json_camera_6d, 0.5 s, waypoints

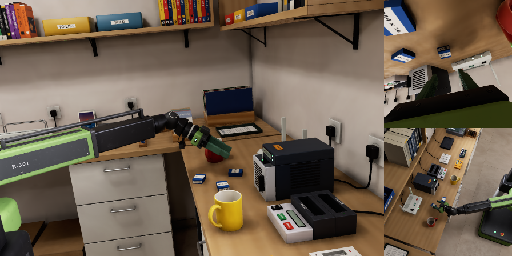R 139 95 1299, 87 49 -5, 21 -27 94, 61. Camera 539, -9 -96 -26
{"arm": {"position": [0.139, 0.095, 1.299], "rotation": [-0.442, 0.831, 0.337, 0.208, -0.271, 0.940], "gripper": 0.061}}

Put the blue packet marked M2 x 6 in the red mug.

{"arm": {"position": [0.149, 0.159, 1.318], "rotation": [-0.489, 0.801, 0.346, 0.216, -0.273, 0.938], "gripper": 0.061}}
